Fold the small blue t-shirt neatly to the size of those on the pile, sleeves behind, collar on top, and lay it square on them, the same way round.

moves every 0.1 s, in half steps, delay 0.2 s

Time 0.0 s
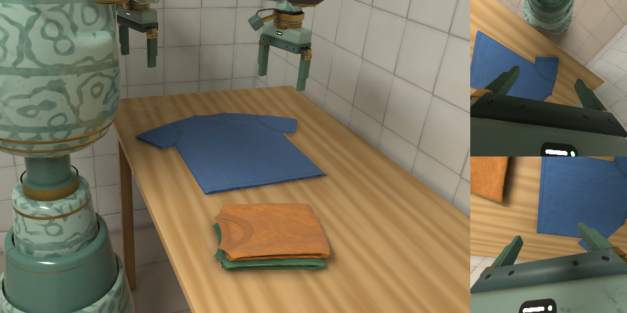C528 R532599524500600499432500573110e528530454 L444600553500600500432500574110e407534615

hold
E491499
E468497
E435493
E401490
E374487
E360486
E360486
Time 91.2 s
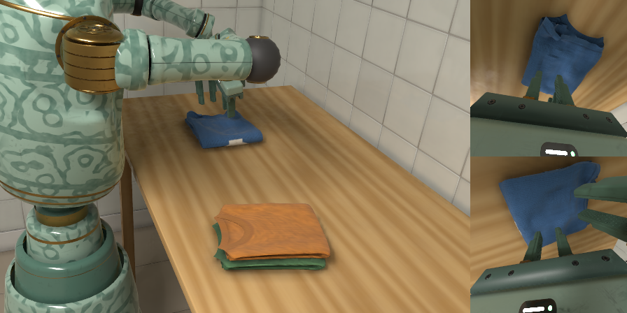C528 R504641573508595530462475589027e514575488 L488639583515598490584492553027e428580641

R520502488497500503500 L504504461496466494500
R518502488496500505503 L506504464497464492503
R518504488494500504500 L506504464497464492500
R517504489 L507506464497464492500
R516504491497498503500 L507508466497464492500
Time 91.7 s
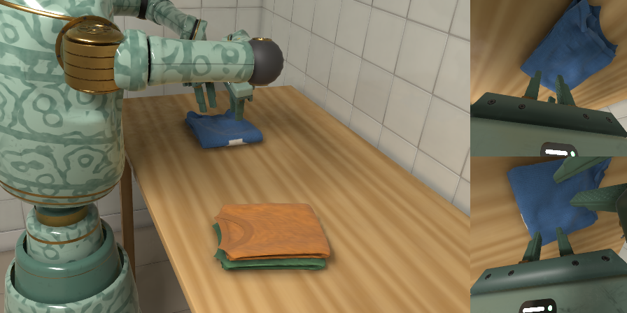C528 R510642570504597526463477590030e516575485 L489640572525597493560491580030e435582637

R516504491496498505500 L508508469497464492500
R518504492496500505500 L508508469497466490500
R515506495494502504503 L507508471499466491503
R515506495495502502500 L506510472501464492500
R513506494495500502500 L508508475501464492500
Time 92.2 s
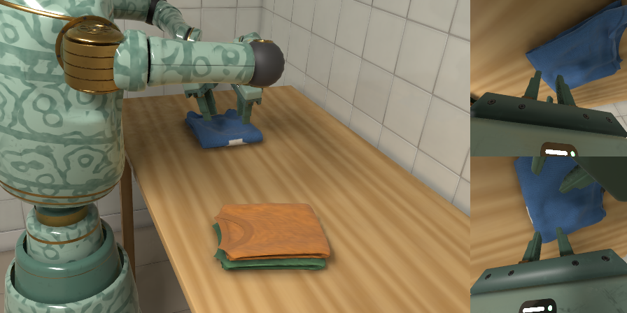C528 R515643568500597523463479591033e516576485 L491643564534594499531490595032e444585631

R513508494497500503500 L507510477501464492500
R512508496497500503500 L507510481501464492500
R511508498496500505500 L506512485501464492500
R511510500496500505503 L504512489501464492503
R510510502497500503500 L504514491502464490500
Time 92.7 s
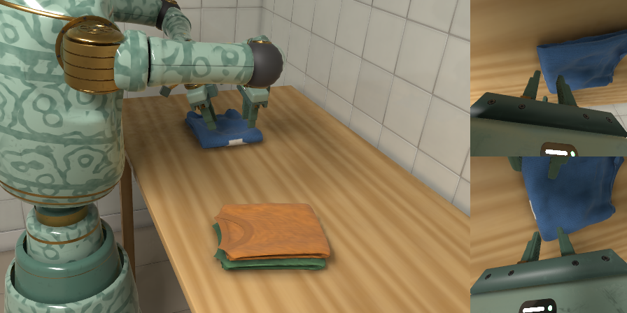C528 R518645567497598519464481591033e515576485 L493645559538592511501488599033e453586624

R508508501497500503500 L502512494503466493500
R506504500497500501500 L501506496502478494500
R502502501
hold
hold
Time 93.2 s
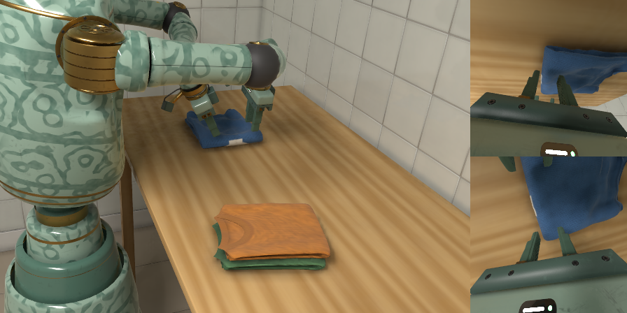C528 R520648567494598517464482592036e514578488 L494648557540589522474487596036e460587616

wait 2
R498510499 L500510500
R497522497 L501520503
R497528497 L501526503
R499528497 L502526501
R499526497 L504524501500500500500
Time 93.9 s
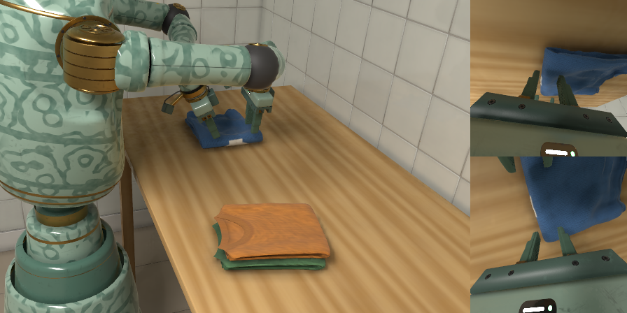C528 R520650567494598517464483592036e514579488 L495650557540589522474487596036e459588615

R497526497 L502524501
R498522499 L500520500
R500518500 L500516500
R500516500 L498514499
R498516499 L498514499
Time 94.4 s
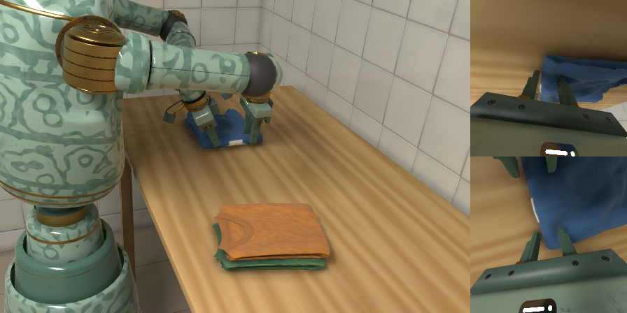C528 R520657566494598517464483592036e513583489 L495657557540589522474487596036e458593615

R498510499
L500504500
hold
hold
hold
hold
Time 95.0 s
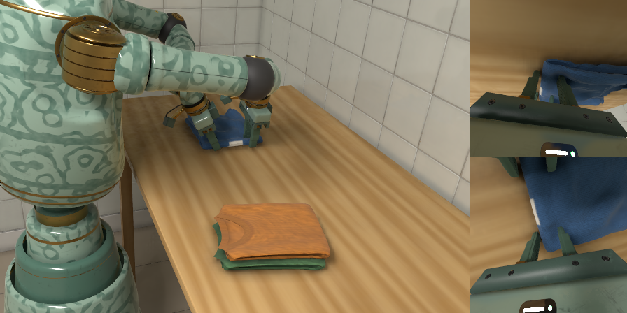C528 R520660566495598517464482592036e512585489 L495659557540589523474487596036e458594615

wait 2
R500504500 L500504500
R500504500500500500495 L500506500499500502495
R499504502 L499506502
R499504502498500499492 L499506504498500499494
R499504502 L499506504498500499500
R499504502497500501495 L499506504497500501490
R499504504499500502500 L498506506499500502490
R499506504500500500494 L498508506499500502497
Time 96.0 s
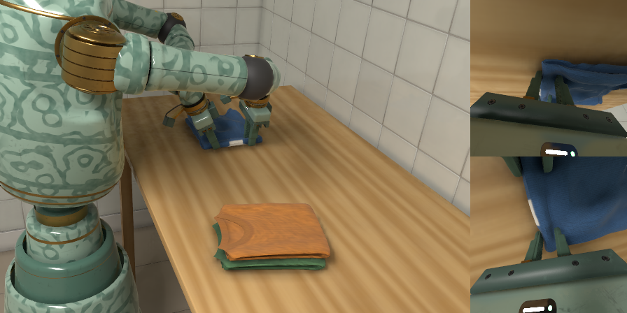C528 R520660567495598517464483592024e512585490 L495659558540589523475487596026e457594615

R499504504
R497504503498500499495 L498508506497500501494
R498504506
R498506506500500500496 L497508507500498500496
R498506506 L497508507
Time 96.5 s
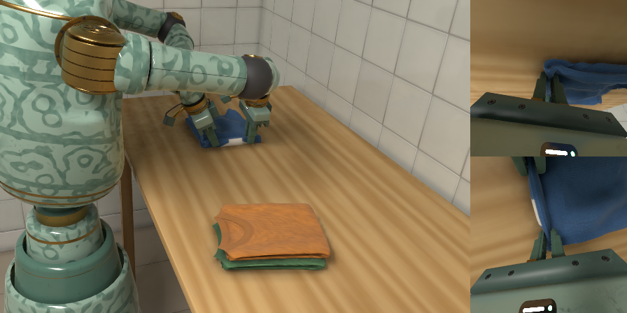C528 R519660568495598517465483592011e512585490 L495659559540589522475487596010e457594616

R497506503 L497508507499500502500
R496506505 L497508507
R496506505 L497508507
hold
hold
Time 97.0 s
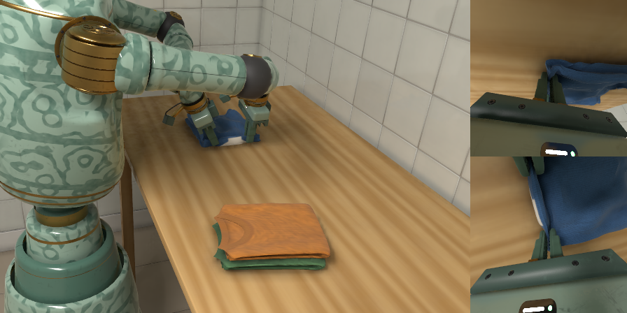C528 R519660569495598517464482592007e511585492 L495659560540589522475488596007e456594617

hold
hold
R496486505498500499500 L495490507
R494468510 L494472510498500499500
R494456515499502497500 L495458513496500499500
R492452514497502497500 L493454512496500499500
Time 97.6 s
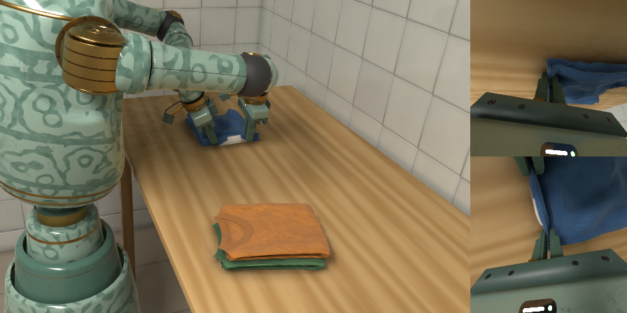C528 R518657570495599516464483592007e511583492 L494656561540589522475488596006e455592619

R493450512 L493452512496502499500
R493450512496500499500 L493450512
R493448512 L492446514498500499500
R491444512496502499500 L493444512496500499500
R495440509496502499500 L494442510496502499500
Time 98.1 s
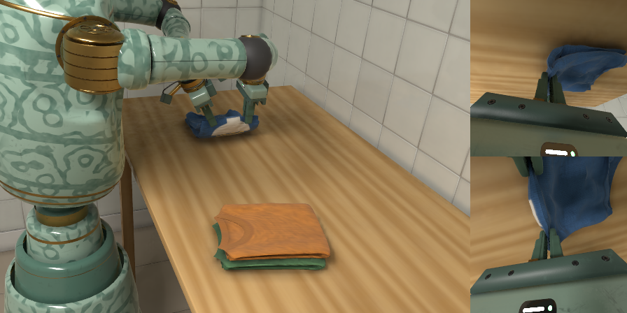C528 R517645573497599514465486593007e511576495 L493645564541589519475491597006e453586624

R495440509496502499500 L494440510496502499500
R493440506496502499500 L495438509496502499500
R494440504496502499500 L493438506496502499500
R495438502496504499500 L494440504496504499500
R494440500494504500500e490468509 L496440505496504499500
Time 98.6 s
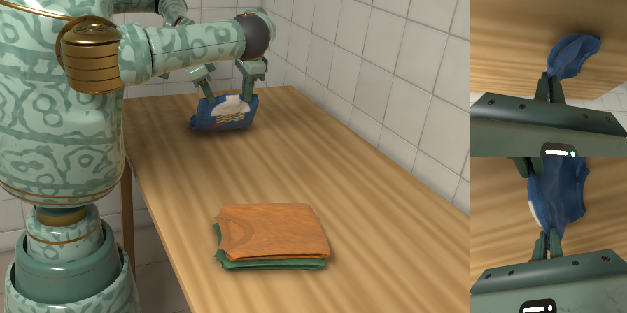C528 R515628576499599510467490594007e508564499 L491628567543589515477495597006e448573630

R494440498494504500500 L495440502496504499500
R495442496496504499500 L494442500496504499500
R496442494496504499500 L495442496496504499500
R497446492496504499500 L495444496496504500500
R497446492496504499500 L497446497496504500500
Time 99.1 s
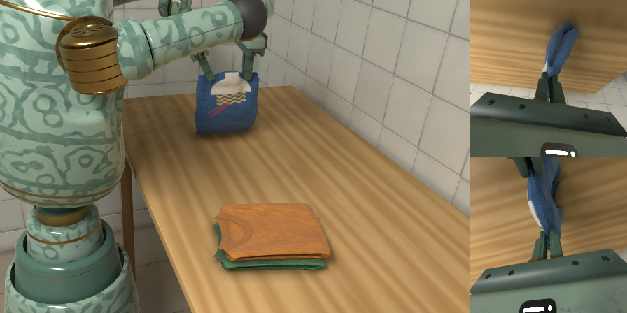C528 R514613575500600506470494595007e506555500 L490612568545589510481499598006e444563632

R497450490496504499500 L498450495496506499500
R497452490496506499500 L497452492496506499500
R498456489496506499500 L497454492496504499500
R496458488496504500500 L496458494496504499500
R496462488496504500500 L497462492496504499500
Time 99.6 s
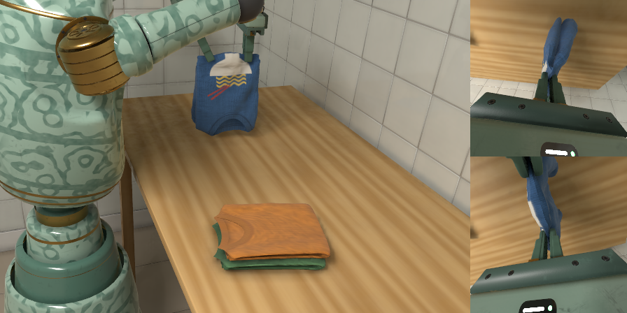C528 R514601573502600503474497597007e504548500 L489600567545589505485502599006e442556633

R498466489498504499500 L497466492496504499500
R497472490498504499500 L497472492498504499500
R498482493 L498482495
L501494498500502500500
L500500500
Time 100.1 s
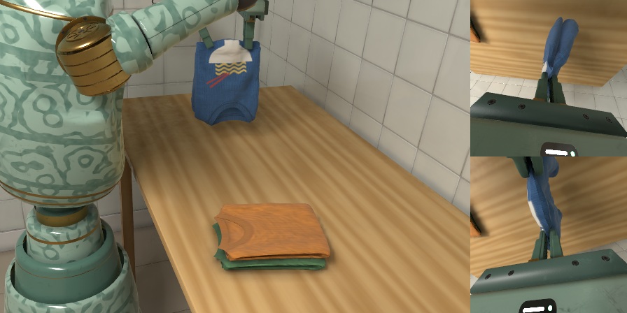C528 R513592571502600501478500597007e502541499 L489591565546589501488505599006e440550633

hold
hold
hold
hold
hold
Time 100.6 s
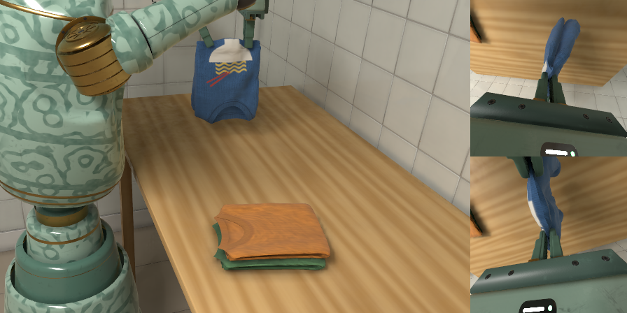C528 R513592571502600501477500597007e502541499 L489591565546589501488505599006e439550633

hold
hold
hold
hold
hold
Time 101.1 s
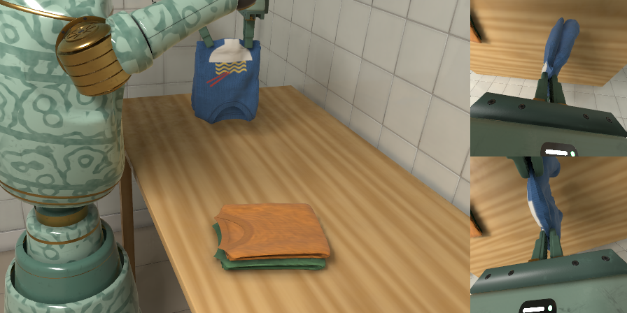C528 R513592571502600501477500597007e502541499 L489591565546589501488505599006e439550633

hold
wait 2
R495498490500508500500 L494498498500506500500
R492496482500516500500 L490496494500514500500
R490494475500520500500 L488494493500520500500
R489494474500520500500 L486496492500522500500
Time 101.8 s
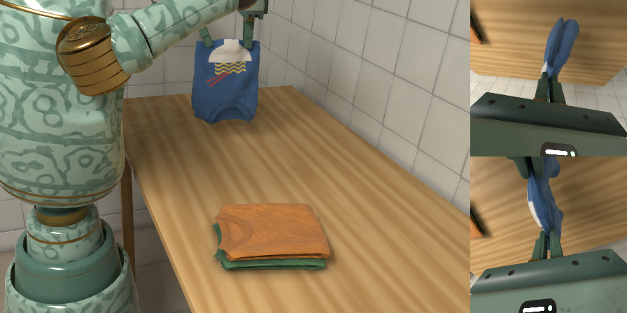C528 R513592569502600501481500598007e503541498 L488591565546589500491505599006e439551633

R487496472500522500500 L484496492500522500500e492520510
R486496469500524500500 L485496490500524500500
R485496466500526500500 L485494490500526500500
R483496466500526500500e515500472 L485496490500526500500
R481494465499528502500e516504470 L485496490500528500500
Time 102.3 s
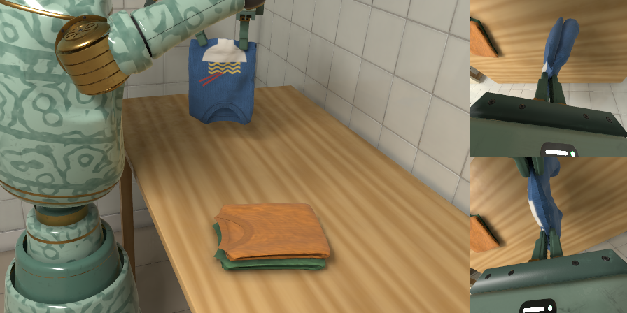C528 R509591561502600501503499600007e507539489 L484590562545589489514505599006e436556636

R480494462499528502500 L484496487500528500500
R480494462500528500500 L484494487500528500500
R477496459500530500500 L484496487500530500500
R477496461499532502500 L485496488500530500500
R477496459499532502500 L486496486499532502500
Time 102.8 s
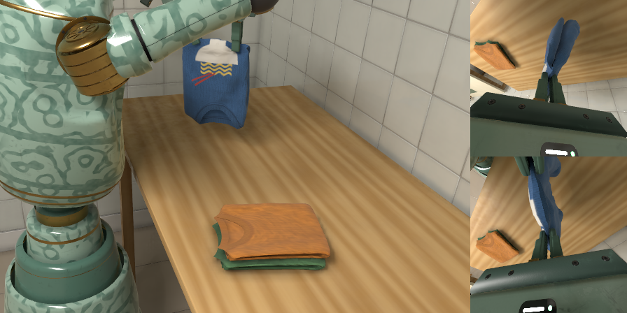C528 R505590553502600500526499597007e511539482 L481589560541589479536505593006e435559638

R475496460500530500500 L486496486500532500500
R473498459500530500500 L487498484500530500500
R473498459499532502500 L487498484500530500500
R473498459499532502500 L487498484500532500500
R474498462500530500500 L488496482500532500500
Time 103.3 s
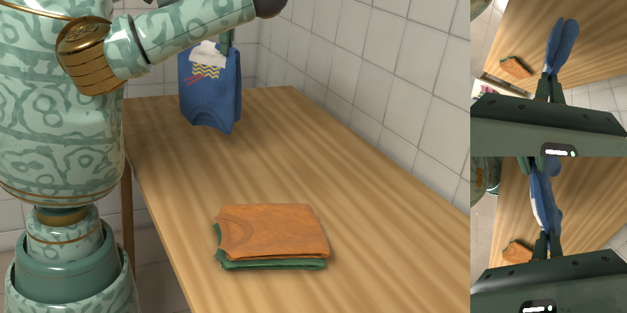C528 R498589542502600500552499585007e513539473 L477588556534589468561505579006e434563638

R471498463500530500500 L489498483500530500490
R471496463500530500500 L489498483500528500500
R471498463499528502500 L489498483500528500500
R473498466499528502500 L489498483500528500500e519518490
R473500466499528502500 L491498484500528500500
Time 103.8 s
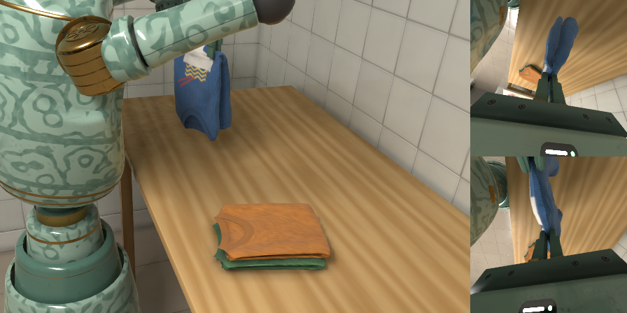C528 R491589532502600500574498568007e515540466 L474588552524589460580505559006e437566637

R472498468500526500500 L494500483500526500500
R473500470498524499500 L494500483500524500500
R475500471498522499500 L493498484500524500500
R478500474499522502500 L492498486500522500500
R479500477499520502500 L493500484500520500500
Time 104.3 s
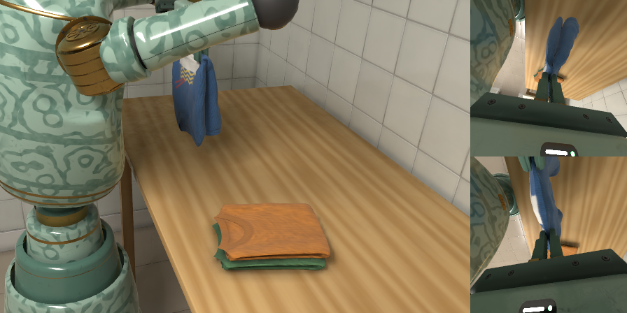C528 R484589523502600499588499547007e516541460 L472588547513588455593505537005e443570634

R480500479500518500500 L495500485500518500500
R488498487
L498498499500504500500
hold
hold
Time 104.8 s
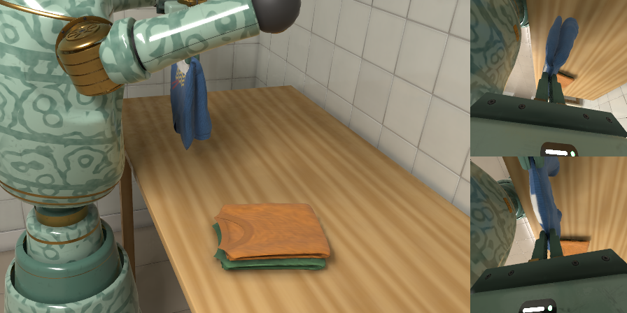C528 R480589519502600499593499536007e516542459 L472588544507588454597505526005e446571632

R498500499 L498500499
hold
hold
B500497499
B499491495
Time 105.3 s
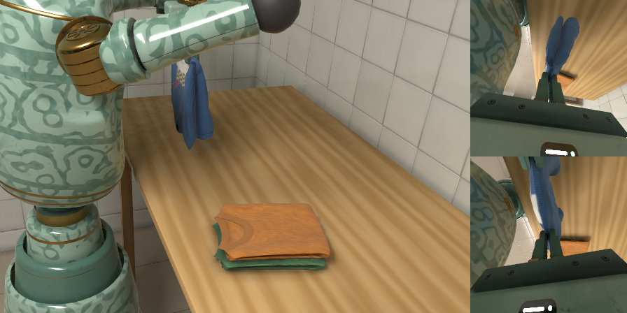C528 R480589520502600499593499536007e516542459 L471588544507588454597505525005e445571632

B497481490
B495472485
B494463481
B493456478
B492450475
